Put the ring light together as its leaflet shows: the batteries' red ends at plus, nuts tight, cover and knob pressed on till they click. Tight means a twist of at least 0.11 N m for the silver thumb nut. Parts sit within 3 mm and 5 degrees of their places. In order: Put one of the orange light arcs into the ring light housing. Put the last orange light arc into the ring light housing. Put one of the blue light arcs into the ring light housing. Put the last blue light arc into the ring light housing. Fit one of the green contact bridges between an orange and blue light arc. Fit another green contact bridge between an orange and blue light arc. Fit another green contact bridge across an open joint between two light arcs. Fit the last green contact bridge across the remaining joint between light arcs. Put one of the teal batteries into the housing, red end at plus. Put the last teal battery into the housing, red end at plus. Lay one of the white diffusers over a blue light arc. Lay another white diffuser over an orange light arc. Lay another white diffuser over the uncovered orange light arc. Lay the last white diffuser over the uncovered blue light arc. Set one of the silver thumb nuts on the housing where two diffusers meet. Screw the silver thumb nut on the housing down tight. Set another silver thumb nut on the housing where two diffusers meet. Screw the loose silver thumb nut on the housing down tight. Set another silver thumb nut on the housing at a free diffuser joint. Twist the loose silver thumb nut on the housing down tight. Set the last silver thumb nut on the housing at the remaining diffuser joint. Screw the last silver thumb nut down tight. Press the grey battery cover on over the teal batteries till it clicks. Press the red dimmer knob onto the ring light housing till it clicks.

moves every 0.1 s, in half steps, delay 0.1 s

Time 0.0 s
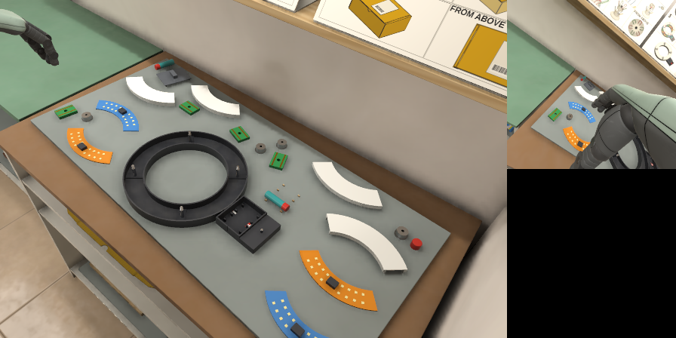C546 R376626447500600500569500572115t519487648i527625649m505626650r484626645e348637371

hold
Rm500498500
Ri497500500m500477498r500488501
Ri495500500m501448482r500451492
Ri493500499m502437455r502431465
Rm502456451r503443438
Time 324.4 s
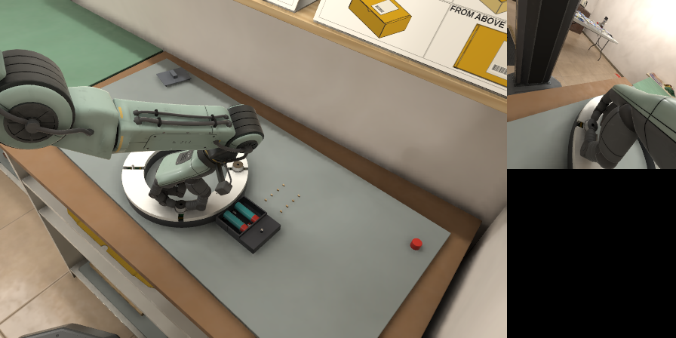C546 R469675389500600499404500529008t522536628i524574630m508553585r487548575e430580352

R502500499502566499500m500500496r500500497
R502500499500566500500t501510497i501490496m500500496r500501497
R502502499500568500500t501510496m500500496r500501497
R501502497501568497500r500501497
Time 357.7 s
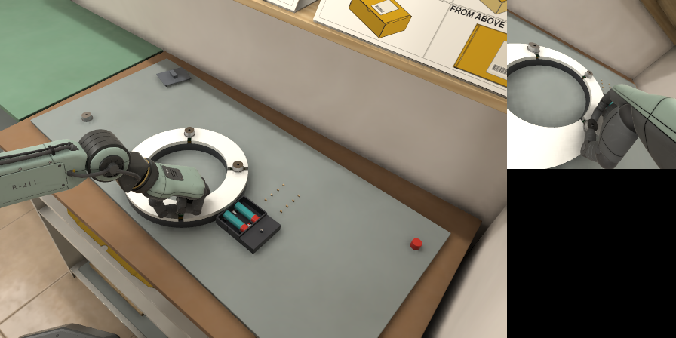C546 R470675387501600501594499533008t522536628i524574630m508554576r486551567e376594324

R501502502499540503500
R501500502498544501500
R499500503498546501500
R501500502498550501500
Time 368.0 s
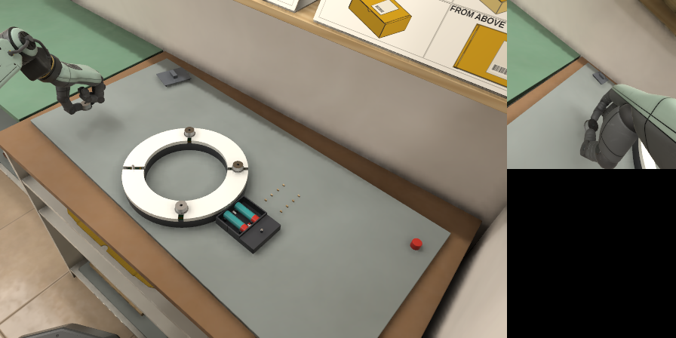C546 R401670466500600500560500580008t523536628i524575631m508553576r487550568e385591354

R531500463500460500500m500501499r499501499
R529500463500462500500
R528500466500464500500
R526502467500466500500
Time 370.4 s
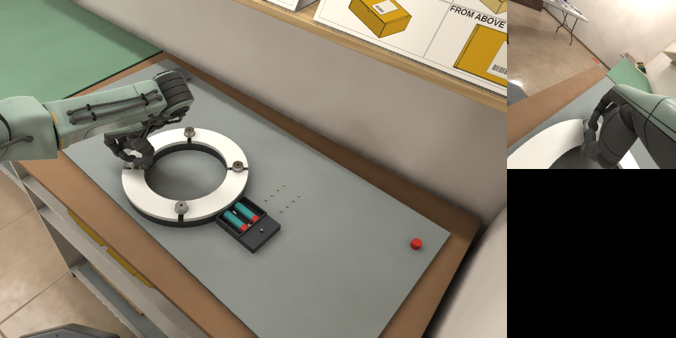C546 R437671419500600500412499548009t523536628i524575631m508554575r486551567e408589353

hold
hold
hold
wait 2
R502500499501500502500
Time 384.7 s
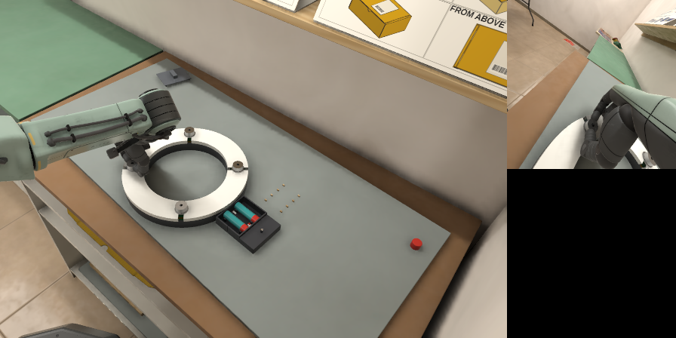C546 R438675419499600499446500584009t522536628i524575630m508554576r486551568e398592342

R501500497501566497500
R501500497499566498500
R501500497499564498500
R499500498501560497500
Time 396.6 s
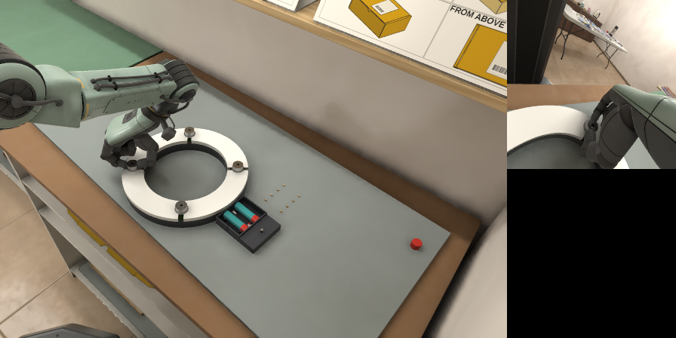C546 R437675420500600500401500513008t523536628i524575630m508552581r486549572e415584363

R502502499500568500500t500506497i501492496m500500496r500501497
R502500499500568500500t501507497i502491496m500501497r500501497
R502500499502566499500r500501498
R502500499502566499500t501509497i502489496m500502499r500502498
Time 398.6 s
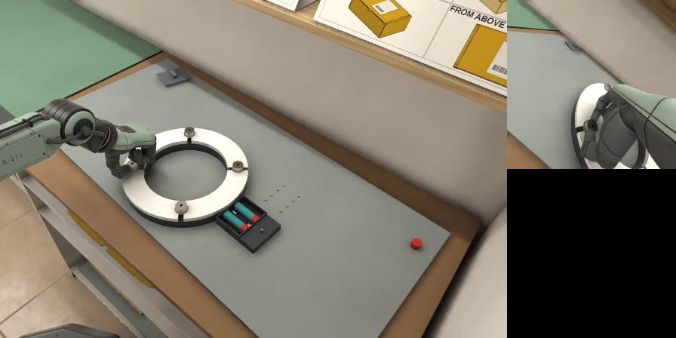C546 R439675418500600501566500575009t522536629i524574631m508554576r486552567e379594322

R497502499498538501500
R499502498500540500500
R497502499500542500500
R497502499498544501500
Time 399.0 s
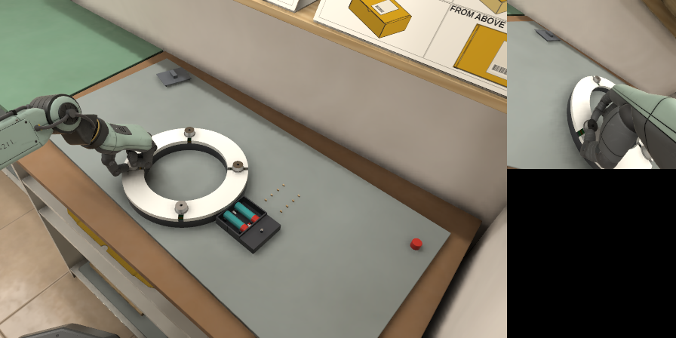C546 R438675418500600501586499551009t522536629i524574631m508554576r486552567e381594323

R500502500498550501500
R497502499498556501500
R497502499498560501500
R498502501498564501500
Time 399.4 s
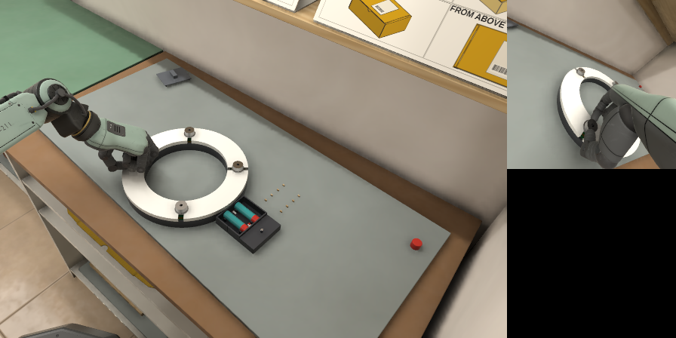C546 R438675418501600501599499511009t522535629i524574631m508554576r486552567e384594330

R498502501499566503500
R498502501499568503500
R498502501499568503500
R498502501499568503500
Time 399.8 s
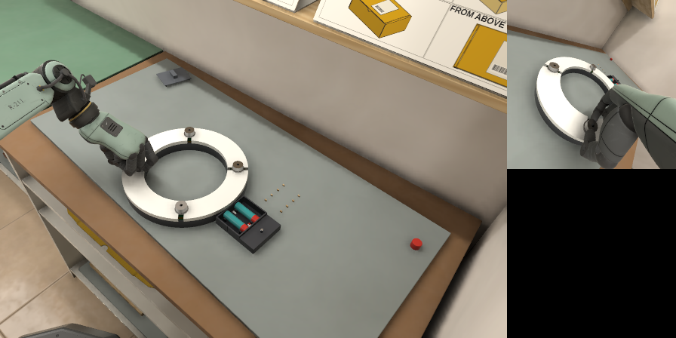C546 R437675417501600501592500461009t522535629i524574631m508554576r486552567e388593345

R498502501499568503500
R499502503499566503500
R499502503499566503500
R499502503500568504500
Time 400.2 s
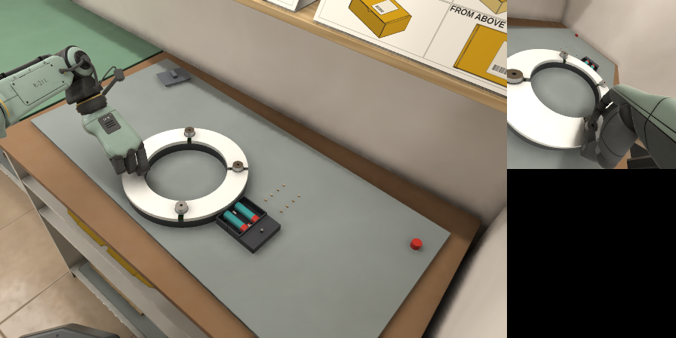C546 R437675418502600501561499420009t522535629i524574631m508554576r486552567e392589361

R499502503500568504500
R501502502500568504500
R501502502500568504500
R501502502501568502500
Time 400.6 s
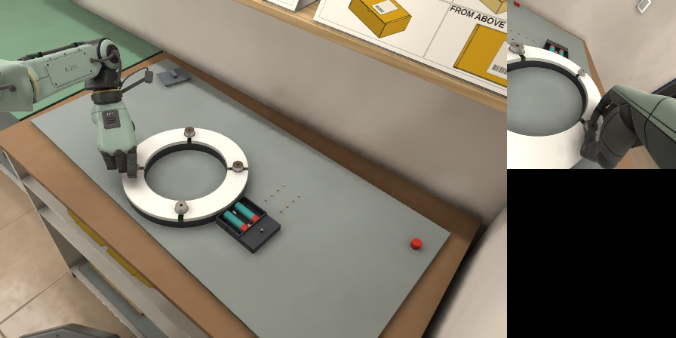C546 R437675418501600500519500402009t522535629i524574630m508554576r486552567e398584372

R501502502501560502500
R501500502501544504500
R501500502501528504500
hold
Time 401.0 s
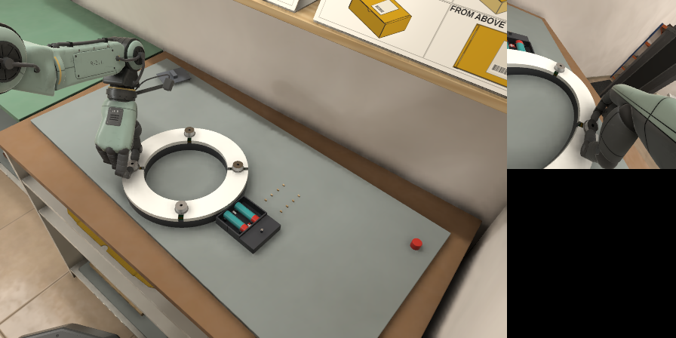C546 R436675418501600499478500402009t522535629i524574631m508554576r486552567e407578381

hold
R502502499t501508496i501491496
R502502499503498501500t500504499i500496499
R500502500503496501500t500499500i501500500
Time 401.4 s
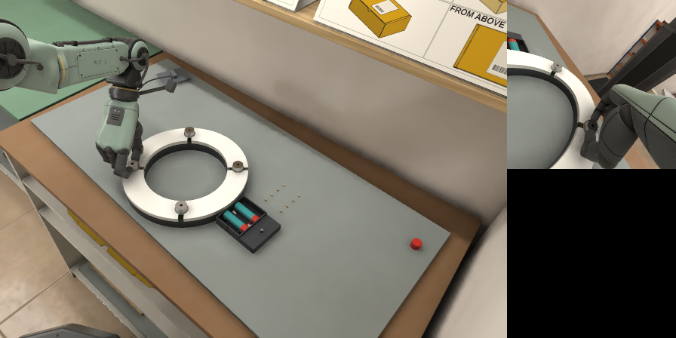C546 R436675418501600500478500402009t522535629i524574631m508554576r486552567e407578381

R500502500501494502500i500501500
R502502499501480502500t500499500
R501502497500462500500t500499500i500501500
R499502498500448500500t500497500i500502500
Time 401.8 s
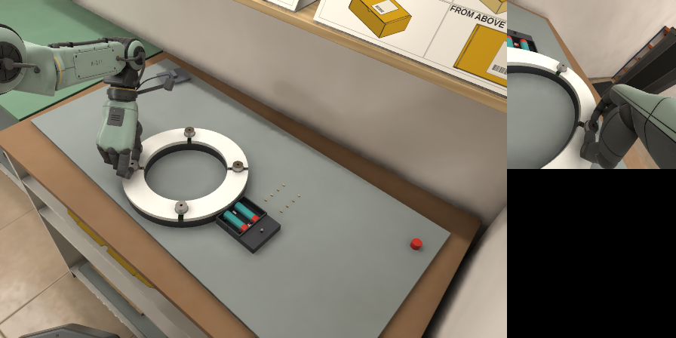C546 R437675418500600500494500400012t522534629i524576631m508554576r486552567e404580379

R499500498500438500500t500495501i500504500
R499500498502434499500t500497500i499504500m500499502r500499502
R501500497502432499500t500500499i499503500m500499507r500498506
R502500499500432500500t500502499r500499506
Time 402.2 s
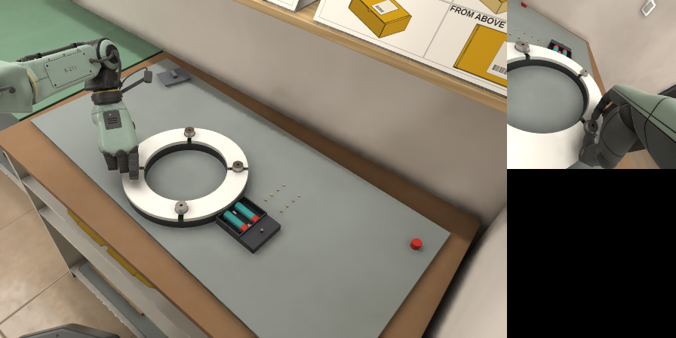C546 R437675418500600500542500409017t522530629i523580631m508553579r486550570e396586368

R502502499500432500500m500500507r500499507
R502502499501432497500m500500507r500499506
R502500499501432497500r500498505
R500500500502432499500r500499503
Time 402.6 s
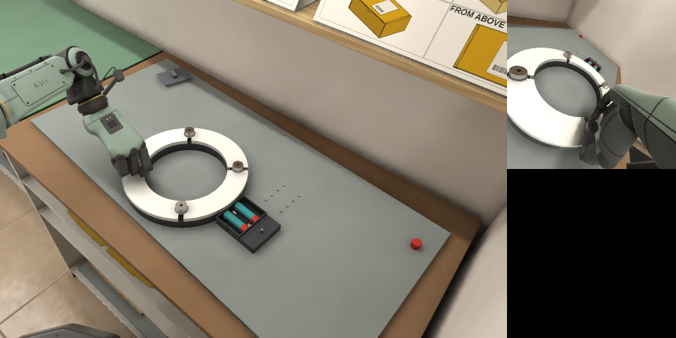C546 R437675418500600499582500443016t522531629i523581631m508552588r486549578e390591353

R502500499502434499500m500500501
R502500499502434499500
R503500501502432499500
R503500501502432499500
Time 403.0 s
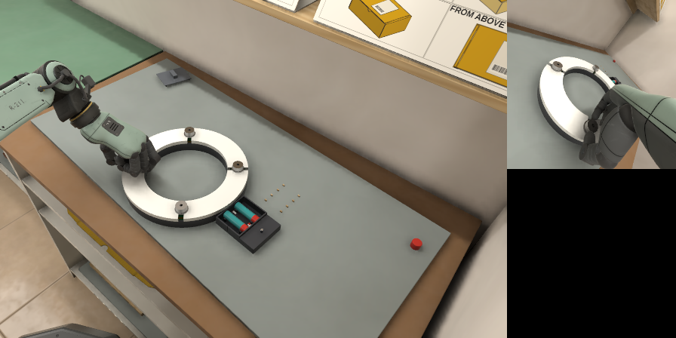C546 R438675418500600499600500491015t522532629i523581631m508552589r486548579e386594337

R500500500503434501500
R500500500503438501500
R503500501504442499500
R501500504504448499500
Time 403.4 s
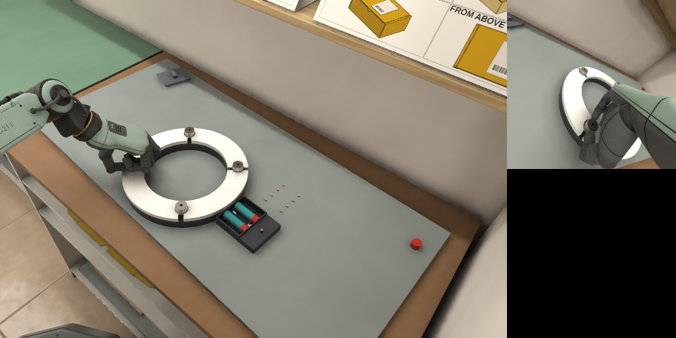C546 R438675418500600499593500538015t522532629i523581631m508552589r486548579e382594325

R501500502503454501500
R500500500501456502500
R500500500502458499500
R501498502502462499500
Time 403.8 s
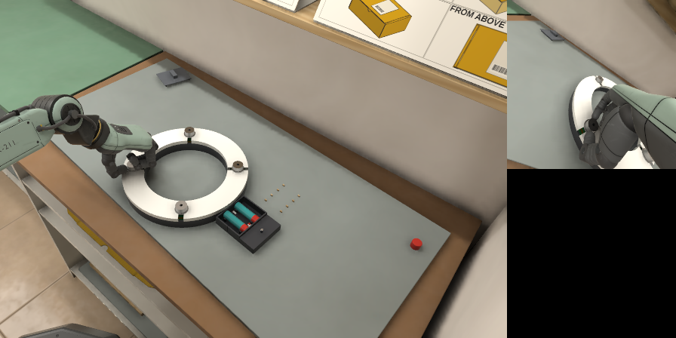C546 R438675418500600500574500567015t522532629i523581631m508552589r486548579e380594322

R503500501502464499500
R503500501500464500500
R500500500500462500500
R501500502501462502500
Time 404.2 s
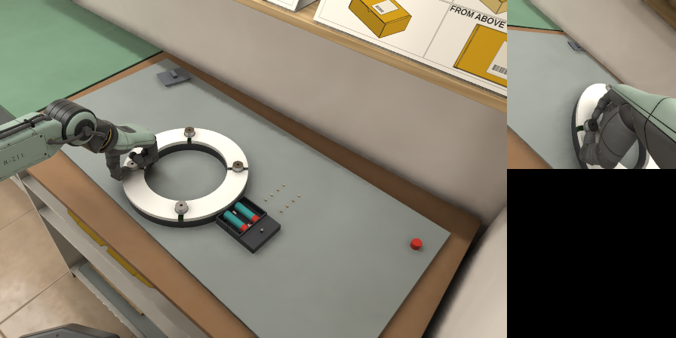C546 R438675418500600500552500586015t522532629i523581631m508552589r486548579e379594323

R501500502501462502500
R501498502500460500500
R500500500500458500500
R500500500500454500500
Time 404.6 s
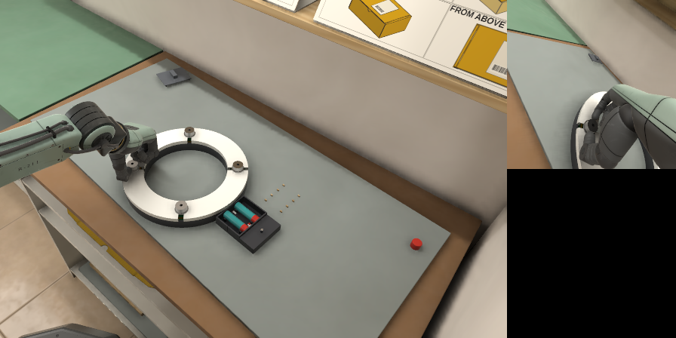C546 R438675419500600500523500597015t522532629i523581631m508552589r486548579e381594327

R501500502500450500500
R501500502500446500500
R501500504500440500500
R499500503498436501500
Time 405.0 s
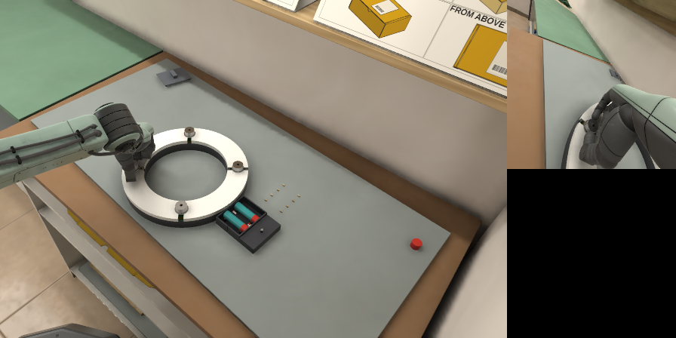C546 R438675419501600501487500599015t522532629i523581631m508552589r486548579e386594332

R498500501498434501500
R498500501499432503500
R498500501499432503500
R500500500498434501500
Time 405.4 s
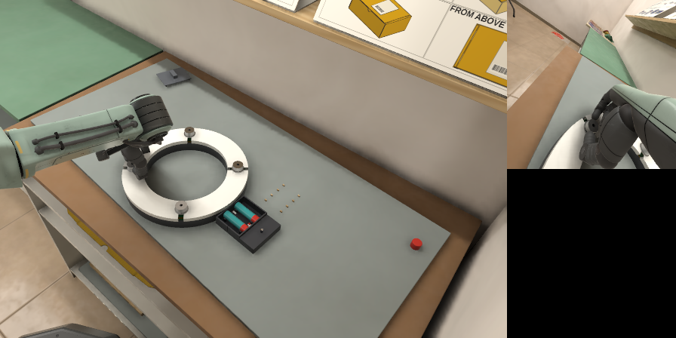C546 R438675420500600501435499576015t522532629i523581631m508552589r486548579e400592345

R500500500497434499500
R498500501498432501500
R498500501496438501500
R498500501496454500500
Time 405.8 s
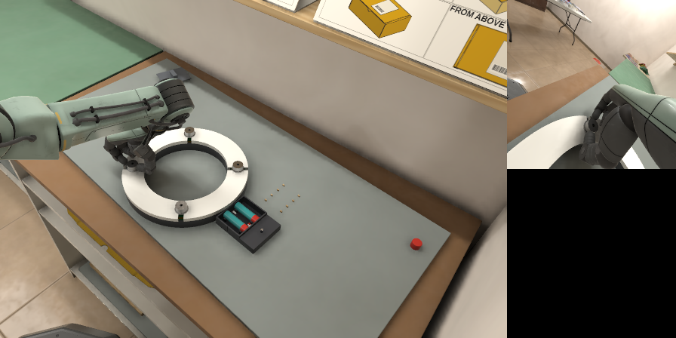C546 R438675420500600501407500536015t522532629i523581631m508552589r486548579e411587357

R497500499497472499500
R499500498498488501500
hold
hold
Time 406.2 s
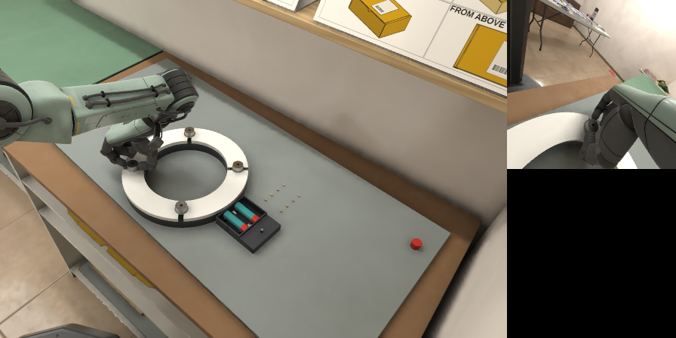C546 R437675420500600500403500523015t522532629i523581631m508552589r486548579e413585360

Rt500502500i500497500
R500500500500502500500t501505500i501494500
R500500500500504500500
R500500500500504500500t500502500i501494500
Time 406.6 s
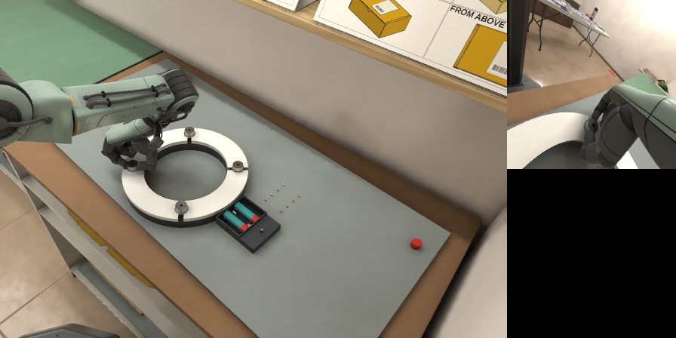C546 R437675420500600500403500525011t522534629i524576631m508552589r486548579e413585360

R500500500500504500500t500501499i500496498
R500500500500504500500t501508496i502491495m500500497r500500497
R500500500500504500500t502514494i503486492m500500496r500500496
R500500500500506500500t502516493i503484491m500500496
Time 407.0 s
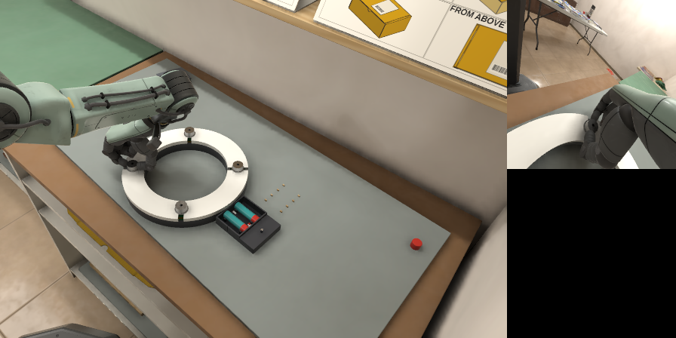C546 R437675420500600500404500528011t522534629i524576631m508552586r486548577e413586359

R499500498500520500500t502517493i503483491m500500496r500500497
R501500497500536500500m500500496r500500497
R501500497500552500500m500500496r500500497
R501500497500564500500t501516493i503482491m500500496r500501497
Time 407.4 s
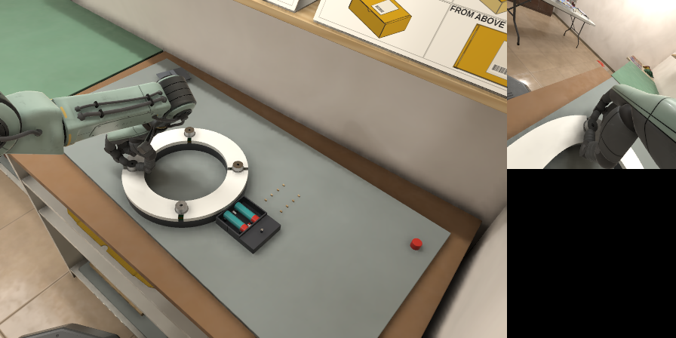C546 R438675420500600500414500551009t523536629i525576632m508553581r486548573e408589353

R501500497500568500500
R501500497501568497500m500500497r500501497
R500502496501566497500
R500502496500566500500m500501498r500501497
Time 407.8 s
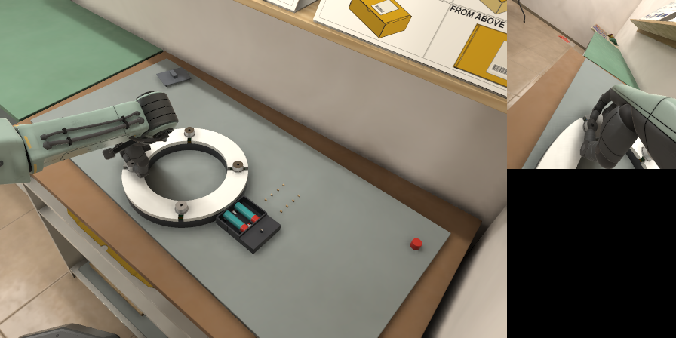C546 R438675420500600500451500587009t522536629i525576632m508553577r486550569e396593341

R499502496500568500500
R499502496499568498500
R499502496499562498500i501482490m500501499r500501499
R499500498499556498500
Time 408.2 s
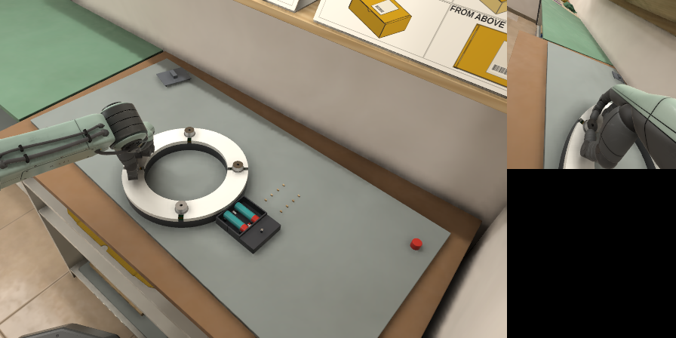C546 R439675419499600500499500600009t522536629i524576632m508554576r486551567e385594331

R499500498499552498500
R499502498499546498500
R499502498500542500500
R499500498500540500500
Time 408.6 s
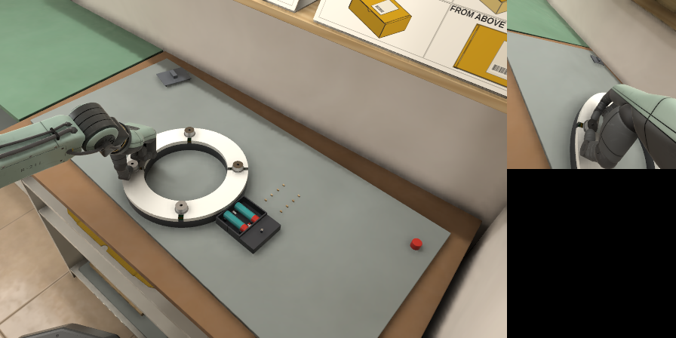C546 R439675419500600501535500594010t523536629i523575632m508554576r486551567e380594325

R497500499497540499500
R497502499497538499500
R497500499500536500500
R497500499500538500500
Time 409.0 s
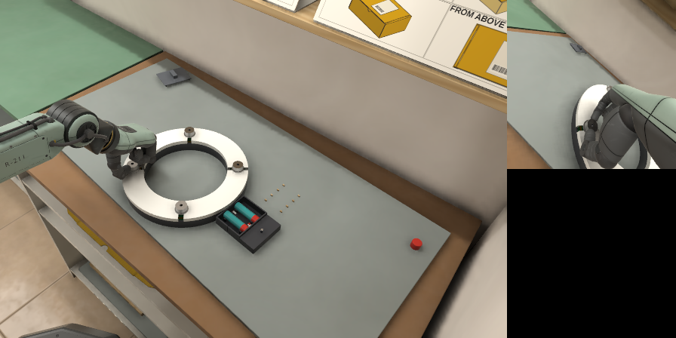C546 R439675418500600501561499579010t523536629i523576632m508554576r486551567e379594322

R497502499498538501500
R497502499498538501500
R497502499498540501500
R497502499498544501500
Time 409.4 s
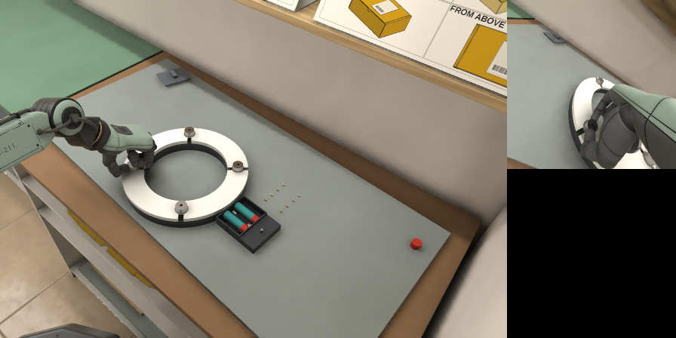C546 R438675418500600501579500561010t523536629i523576632m508554576r486551567e380594322

R497500499498546501500
R498500501498550501500
R498500501498558501500
R498500501498562501500
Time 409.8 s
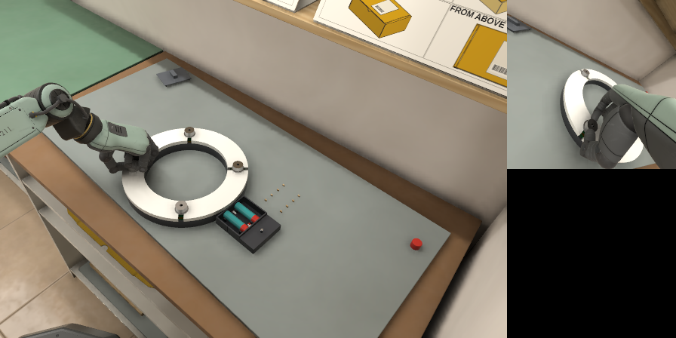C546 R438675418500600501598499521010t523536629i523576632m508554576r486551567e383594328

R498500501498564501500
R498500501499568503500
R498500501499568503500
R498500501499568503500
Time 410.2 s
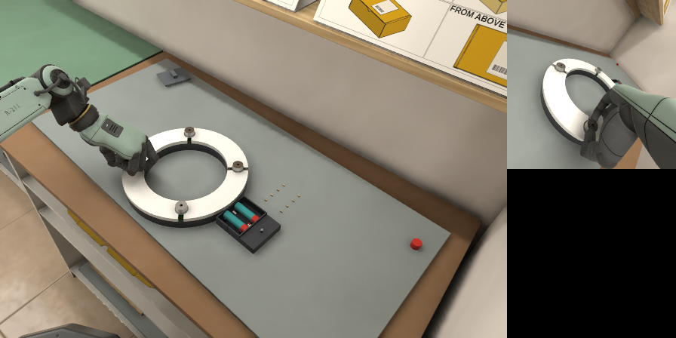C546 R438675418501600501596500471010t522535629i523575632m508554576r486551567e387593342

R498500501499568503500
R498500501499568503500
R496500500497568503500
R498500501497568503500
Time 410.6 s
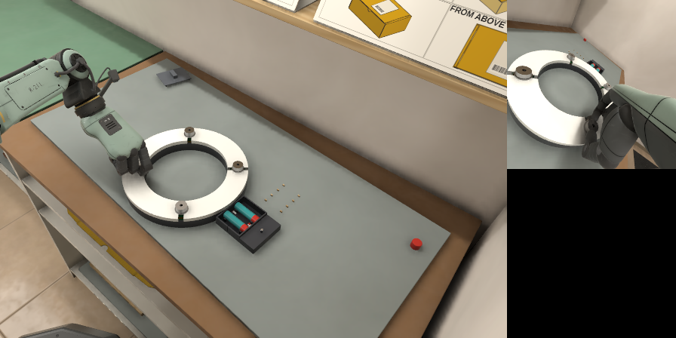C546 R437675418501600501568500427010t519536629i523575631m508554576r486551567e391590358

R499500503499568503500
R501500504501560502500
R501500504499544503500
R501500504500528504500t508515494
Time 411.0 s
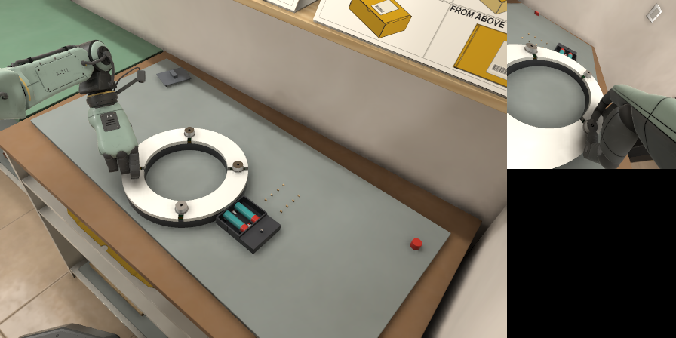C546 R437675418502600500535500406009t517536628i524574631m508554576r486551567e396586368

R503500503501514504500
R503500503
hold
hold
R500500500500500500500
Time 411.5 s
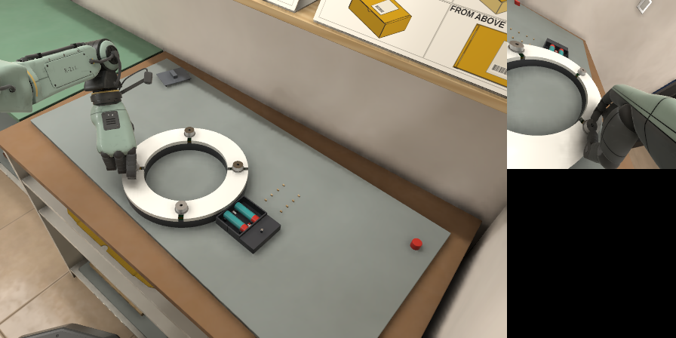C546 R436675417501600500526500404009t517536628i524574631m508554576r486551567e398584372

hold
R503500501t509515494i503484491
hold
Rt506511496i502489494
Rt502503499i501497499
Rt499500500i500501500
Rt500499500
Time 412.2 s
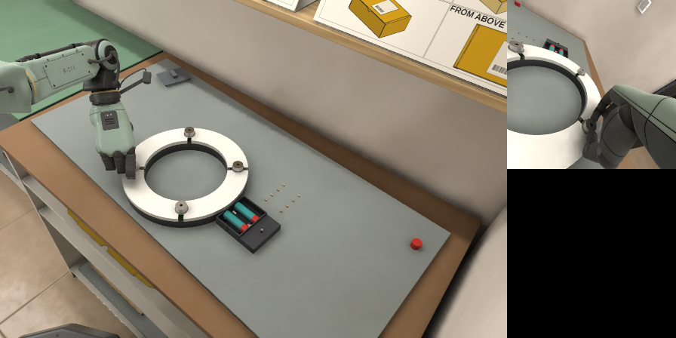C546 R436675417501600500526500404009t518536629i524574631m508554576r486551567e398584371

Rt500498500
Rt501498500i500501500
Rt501496501i499504500
Rt501495501i499504500
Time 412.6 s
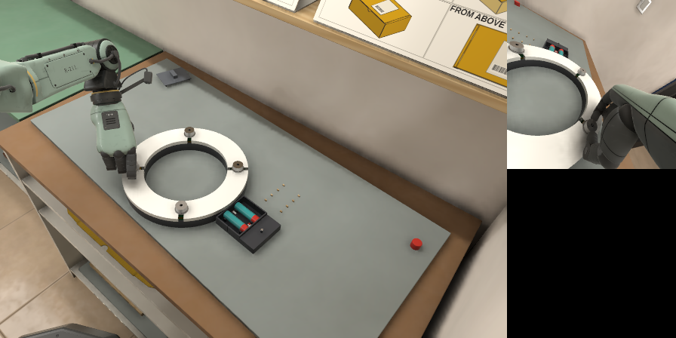C546 R436675418501600500526500403012t518534629i524576631m508554576r486551567e398584372

Rt501496500
Rt502500499i500502499m500499506r500498505
Rt503502499m500497509r500498506
Rm500498509r500499506
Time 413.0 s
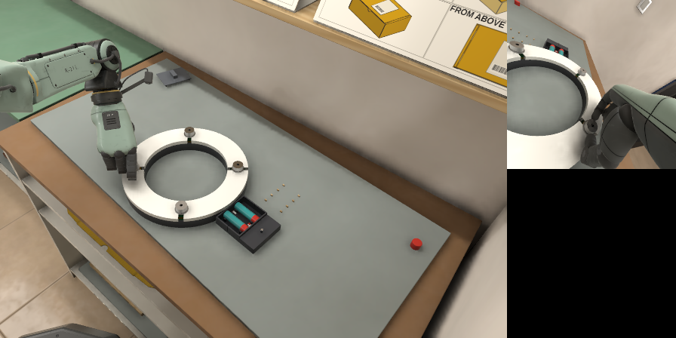C546 R436675418501600500526500403017t519530629i523580631m508553579r486550570e398584371

Rt502501500m500500507r500499507
Rm500501505r500499506
Rr500499505
R500498500r500500502
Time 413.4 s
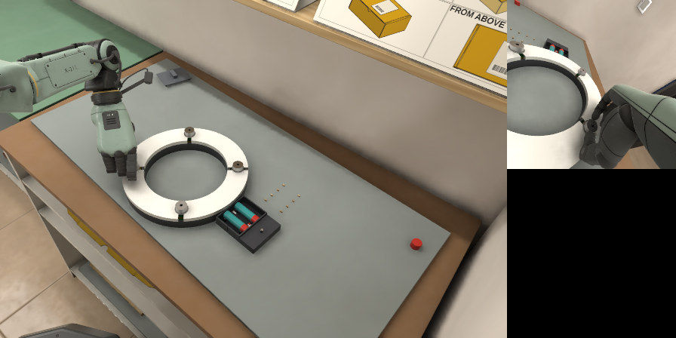C546 R436675418501600500526500404015t522532629i523581630m508552588r486548578e398584372

R503490501
R503480501501502502500
R501476502
R500478500
